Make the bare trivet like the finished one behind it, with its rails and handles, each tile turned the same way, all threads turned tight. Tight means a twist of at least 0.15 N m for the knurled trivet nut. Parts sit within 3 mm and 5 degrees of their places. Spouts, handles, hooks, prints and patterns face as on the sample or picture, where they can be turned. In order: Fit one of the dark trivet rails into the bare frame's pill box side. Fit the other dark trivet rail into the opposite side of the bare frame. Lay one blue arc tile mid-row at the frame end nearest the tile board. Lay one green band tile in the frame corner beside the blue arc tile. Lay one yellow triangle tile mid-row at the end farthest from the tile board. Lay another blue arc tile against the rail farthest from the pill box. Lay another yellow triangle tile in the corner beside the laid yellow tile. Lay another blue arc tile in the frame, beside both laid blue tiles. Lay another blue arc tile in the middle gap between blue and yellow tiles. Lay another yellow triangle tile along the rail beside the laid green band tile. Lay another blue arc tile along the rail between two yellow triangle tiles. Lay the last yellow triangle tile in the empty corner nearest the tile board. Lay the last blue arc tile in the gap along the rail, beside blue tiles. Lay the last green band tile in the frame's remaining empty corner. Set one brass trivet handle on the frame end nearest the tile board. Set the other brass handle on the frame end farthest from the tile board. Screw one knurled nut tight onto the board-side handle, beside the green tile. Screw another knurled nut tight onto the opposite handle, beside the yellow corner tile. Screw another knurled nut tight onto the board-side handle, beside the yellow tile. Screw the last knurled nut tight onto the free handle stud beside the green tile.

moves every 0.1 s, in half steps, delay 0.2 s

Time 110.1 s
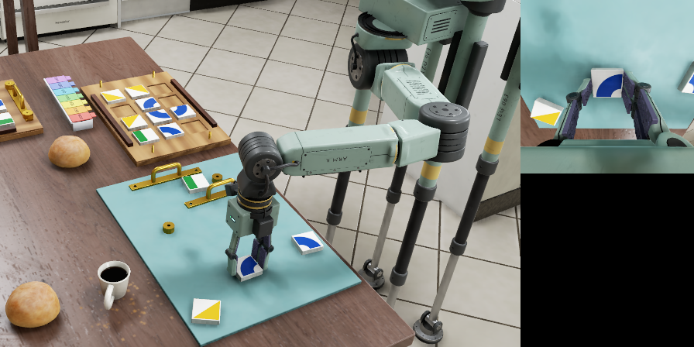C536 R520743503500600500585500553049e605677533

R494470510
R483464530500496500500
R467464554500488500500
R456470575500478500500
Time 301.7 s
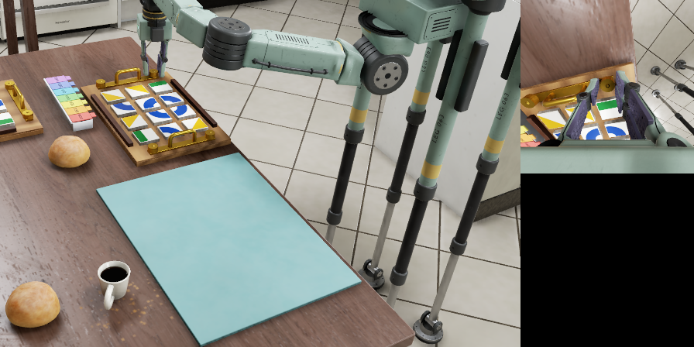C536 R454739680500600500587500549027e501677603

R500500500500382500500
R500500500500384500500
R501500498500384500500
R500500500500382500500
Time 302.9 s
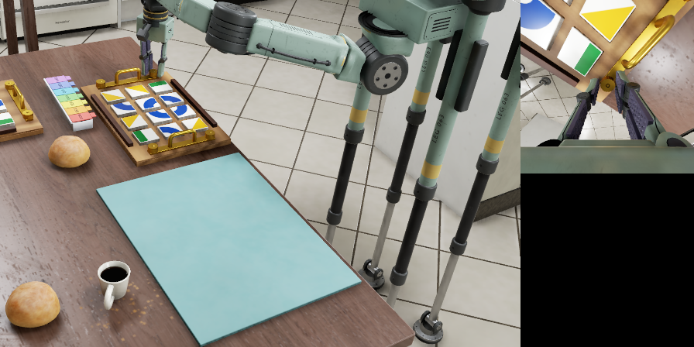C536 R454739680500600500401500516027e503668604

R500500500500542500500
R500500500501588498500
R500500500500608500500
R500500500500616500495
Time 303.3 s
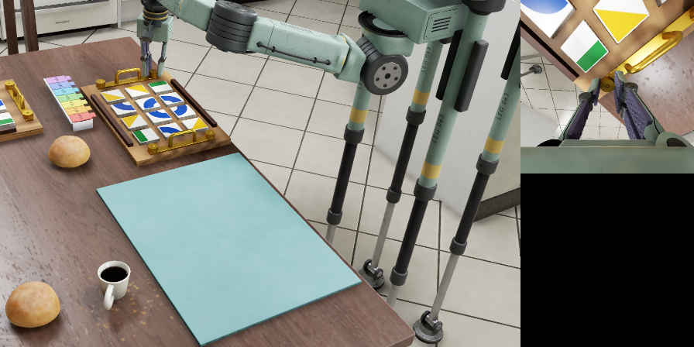C536 R454739680500600500409500542022e503669604

R500500500500618500500
R500500500500616500500
R500500500500618500500
R500500500500618500500
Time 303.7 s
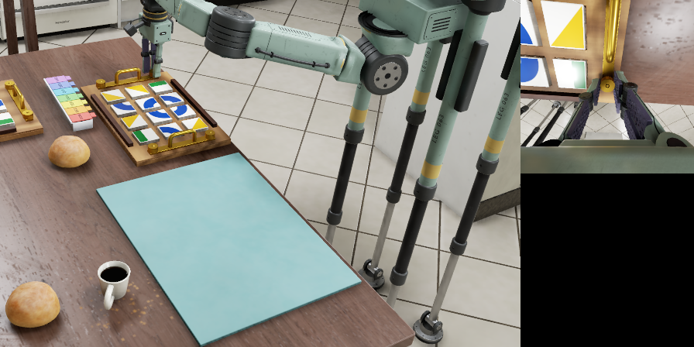C536 R454739680500600500470500595022e502672603

R500500500500618500500
R500500500500618500500e496520498
R500500500500618500500
R500500500500618500500
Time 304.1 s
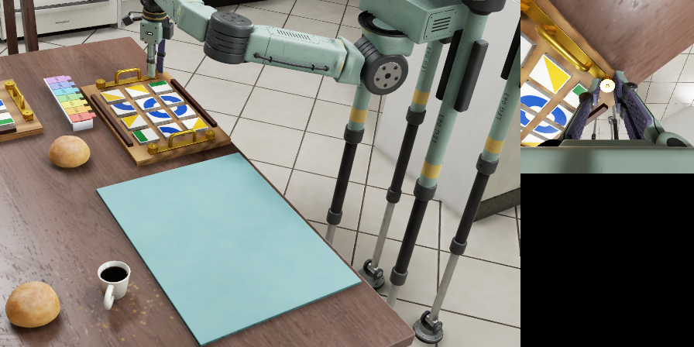C536 R454739680500600500541500591022e502675603

R500500500500618500500
R500500500498616499500
R500500500498616499500
R500500500500620500500
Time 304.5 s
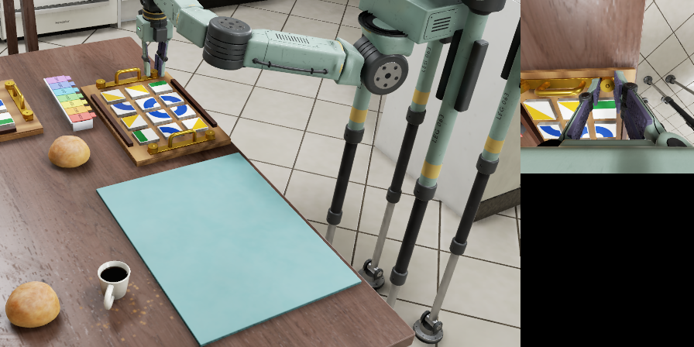C536 R454739680500600500595500532022e501678603

R500500500500618500500
R500500500500618500500
R500500500500618500500
R500500500500620500500
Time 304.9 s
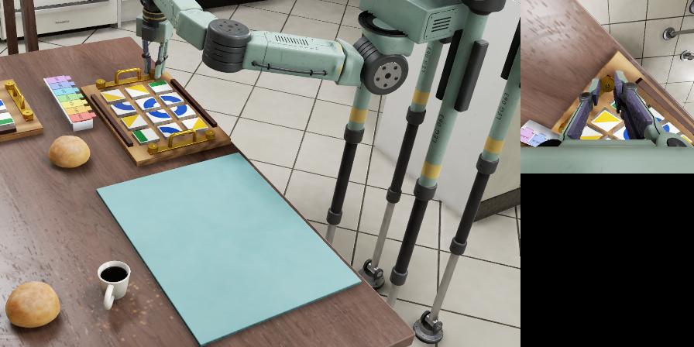C536 R454739680500600500582500442022e501679603

R500500500500620500500
R500500500500616500500
R500500500500618500500
R500500500500620500500
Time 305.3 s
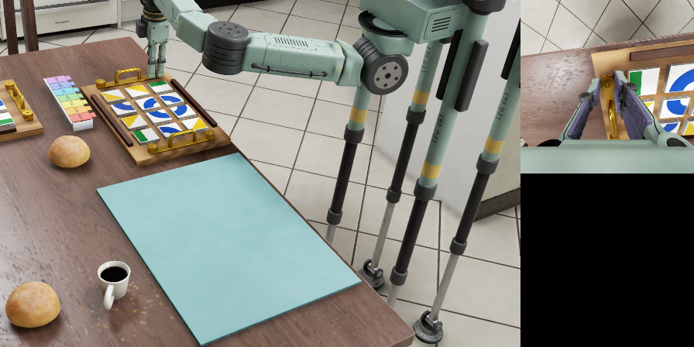C536 R454739680500600500522500402022e501681603

R500500500500616500500
R500500500500602500500
R500500500500580500500
R500500500500548500500
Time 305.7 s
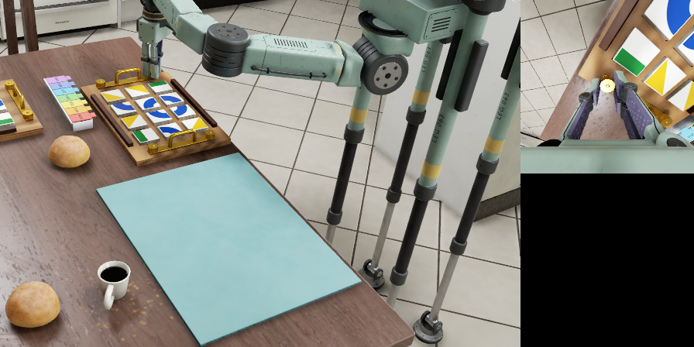C536 R454739680500600500440500420022e501682603

R500500500500518500500
hold
hold
R499500502500470500510
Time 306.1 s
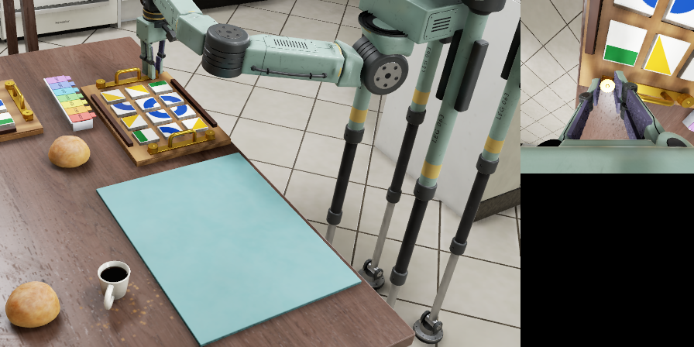C536 R454739680500600500429500430022e501682602

R499500502500438500505
R500500500500408500500e500502500
R500500500500392500500
R500500500500386500500
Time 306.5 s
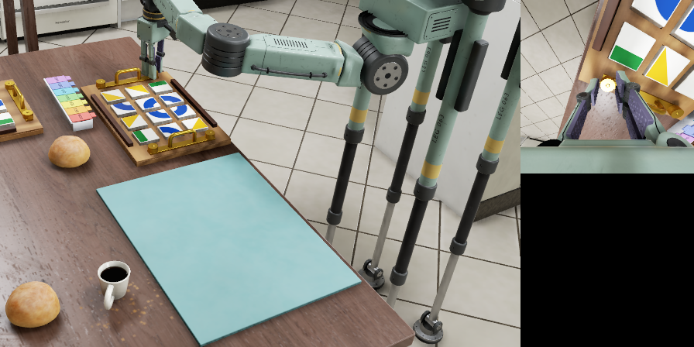C536 R454739680500600500469500405027e501682603

R500498500500382500500
R500500500500384500500
R498500499500384500500
R498500499500382500500
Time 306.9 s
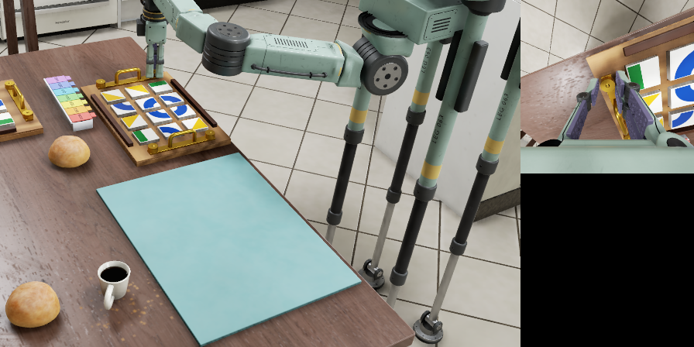C536 R454739680500600500549500413027e501681603

R500500500500380500500
R500500500500382500500
R500500500500382500500
R500500500500382500500
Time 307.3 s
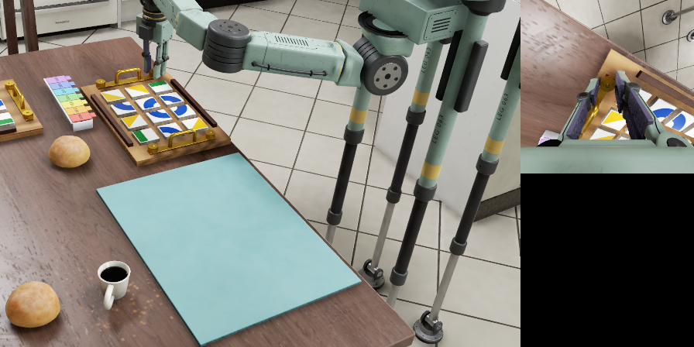C536 R454739680500600500597500478027e501679603

R501500498500382500500
R501500498500382500500e501496498
R500500500500382500500
R500500500500380500500
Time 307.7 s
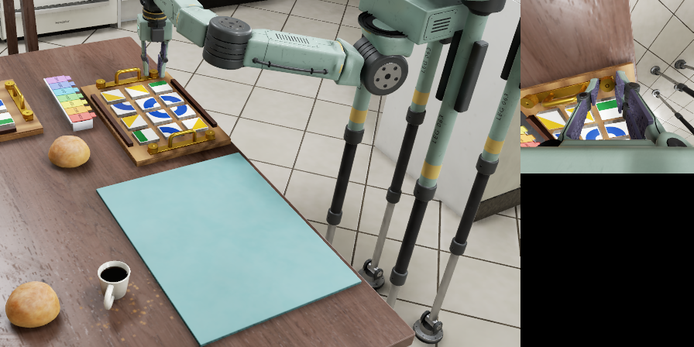C536 R454739680500600500588500548027e501677603

R500500500500382500500
R500500500500384500500
R500500500500382500500
R500500500500380500500
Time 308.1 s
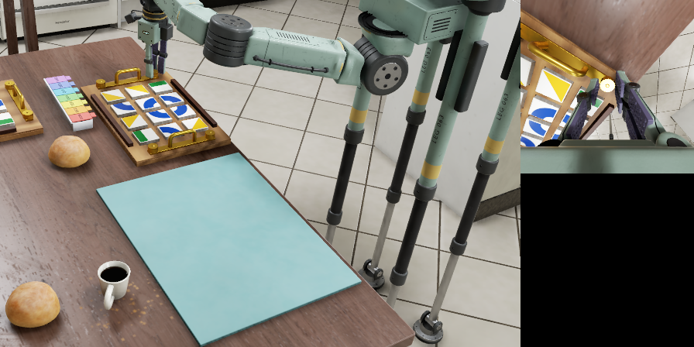C536 R454739680500600500523500597027e502675603

R500500500500380500500
R503500499500382500500
R502500501500382500500
R500498500500380500500
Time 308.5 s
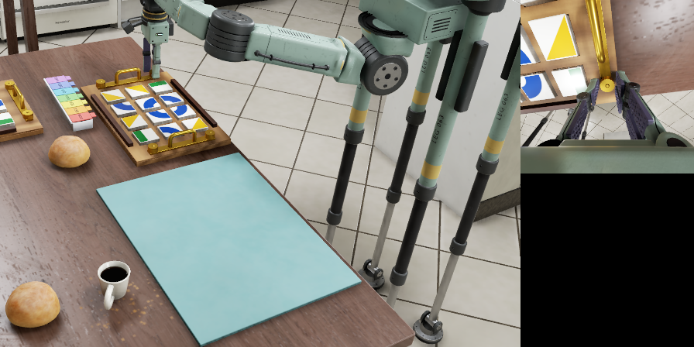C536 R454739680500600500443500582027e502672603

R500498500500386500500
R500500500500398500500
R500500500500422500492
R500500500500480500500
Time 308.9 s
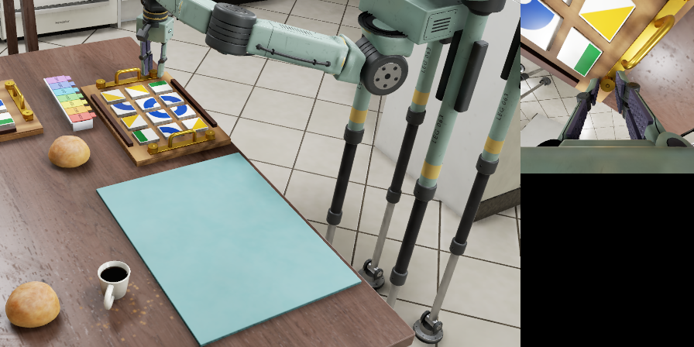C536 R454739680500600500402500517027e503669604

R500500500500542500500
R500500500500586500500
R500500500500606500500
R500500500500614500495
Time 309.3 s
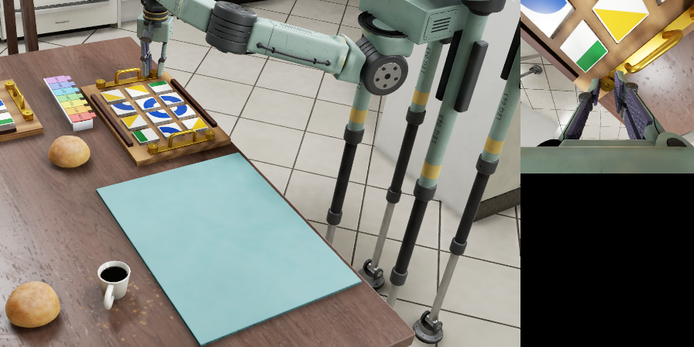C536 R454739680500600500406500533023e503669604

R500500500500618500500
R500500500500618500500
R500500500500616500500
R500500500500618500500
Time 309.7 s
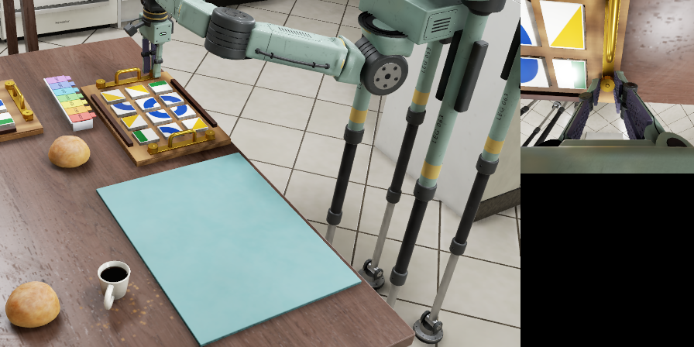C536 R454739680500600500460500592022e502673603

R500500500500620500500
R500500500498618499500
R500500500498616499500
R500500500500620500500
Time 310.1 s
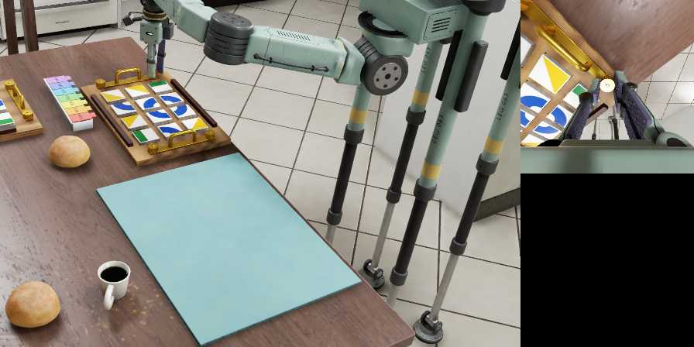C536 R454739680500600500550500586022e502675603

R500500500500618500500
R500500500500616500500
R500500500500616500500
R500500500500618500500
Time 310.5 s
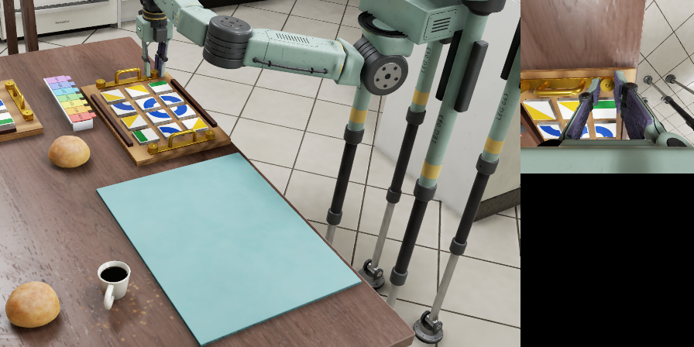C536 R454739680500600500598500521022e501677603

R500500500500618500500
R500500500500616500500
R500500500500616500500
R500500500500620500500
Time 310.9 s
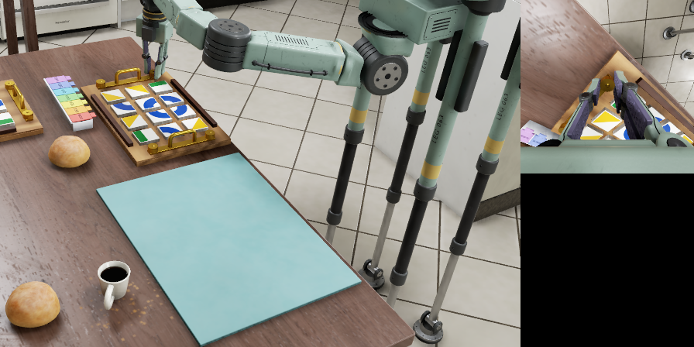C536 R454739680500600500582500442022e501679603

R500500500500620500500
R500500500500618500500
R500500500500620500500
R500500500500618500500
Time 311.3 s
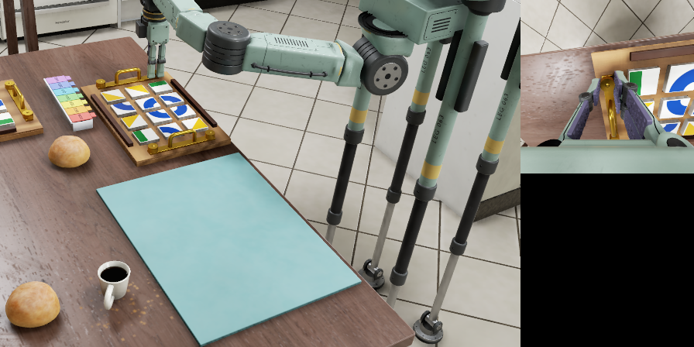C536 R454739680500600500511500401022e501681603

R500500500500616500500
R500500500500602500500
R500500500500582500500
R500500500500546500500
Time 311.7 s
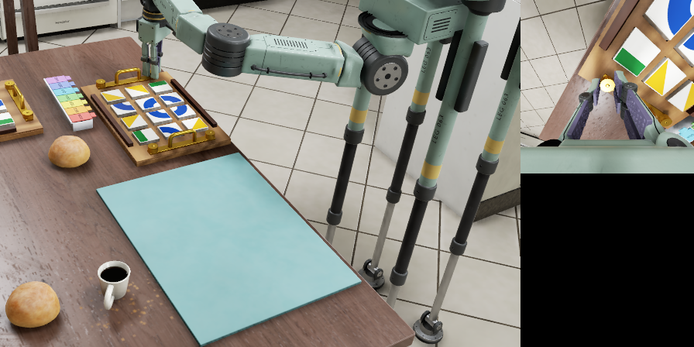C536 R454739680500600500440500420022e501682603

R500500500500520500500
hold
R500500500500500500500
R500500500500494500510
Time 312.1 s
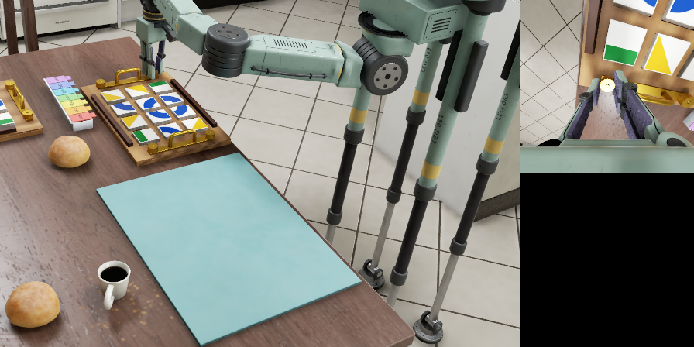C536 R454739680500600500428500430022e501682603

R500500500500470500505e501504498
R500500500500440500500
R502500501500414500500
R500500500500396500500
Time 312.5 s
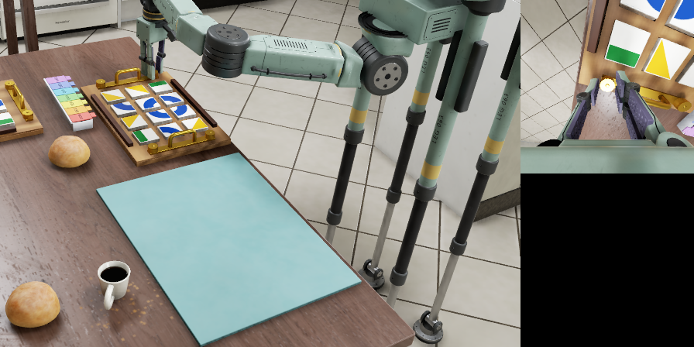C536 R454739680500600500451500413027e501682603

R500500500500388500500
R498500499500384500500
R500500500500384500500
R500500500500386500500
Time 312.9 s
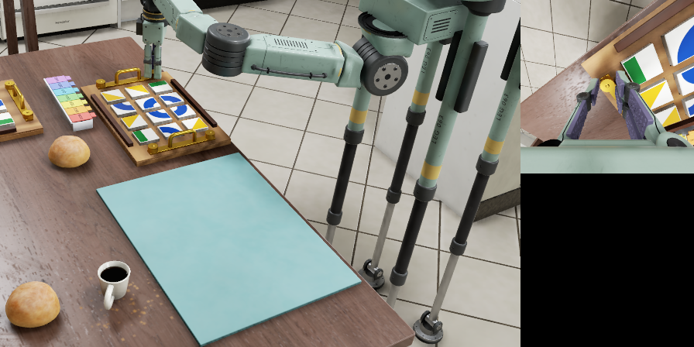C536 R454739680500600500528500404027e501681603

R500500500500388500500e501498498
R500500500500388500500
R500500500500384500500
R500500500500384500500
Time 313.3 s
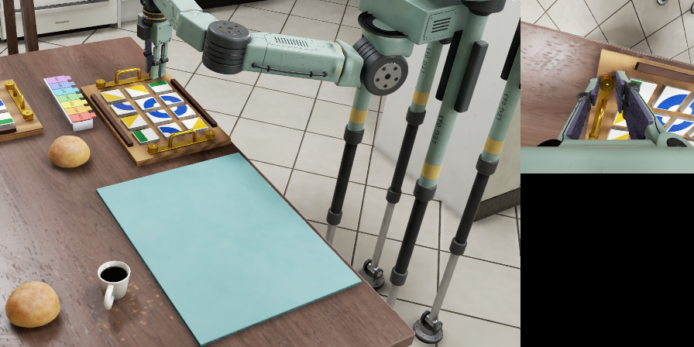C536 R454739680500600500583500444027e501680603

R500500500500386500500
R498500499500386500500
R498500499500386500500
R500500500500386500500
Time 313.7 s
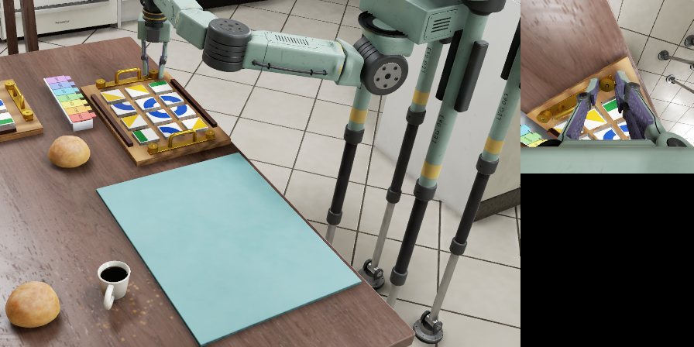C536 R454739680500600500597500522027e501678603

R500500500500386500500
R500500500500386500500
R501500498500386500500
R503500499500384500500e501496498
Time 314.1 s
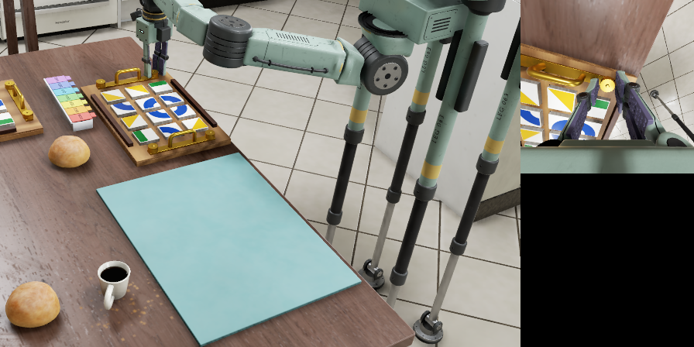C536 R454739680500600500543500590027e502676603

R501498498500386500500
R500500500500388500500
R500500500500402500500
R501500503500426500489
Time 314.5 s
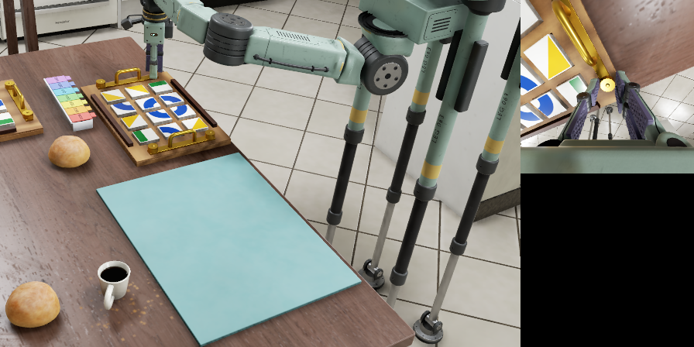C536 R454739679500600500474500597027e502674603

R502500501500482500500
R500500500500540500500
R498500499500584500500
R498500499500606500500
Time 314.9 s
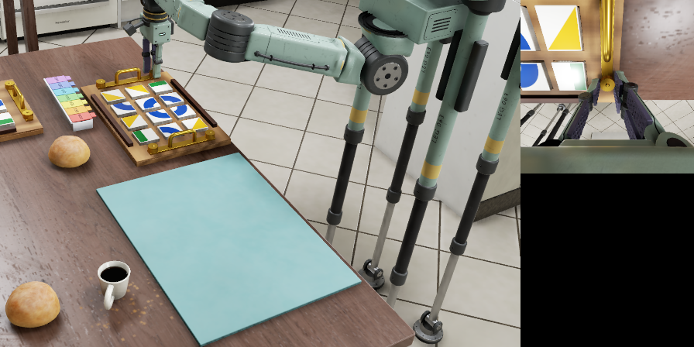C536 R454739680500600500464500593023e502674603

R498500499500616500500
R498500499500616500490
R500500500500616500500
R499500502500618500500
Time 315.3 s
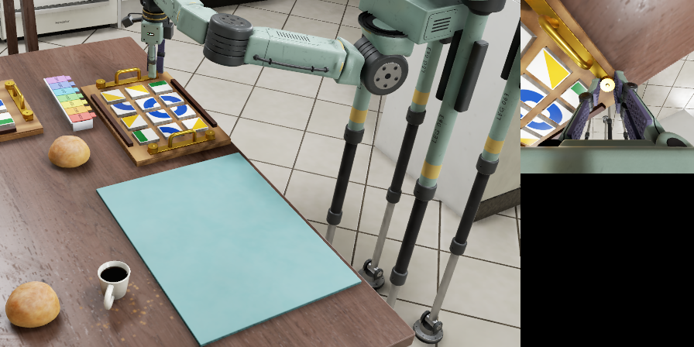C536 R454739680500600500532500595022e502676603

R499500502500616500500
R499500502500614500500
R499500502500616500500
R499500502502616501500
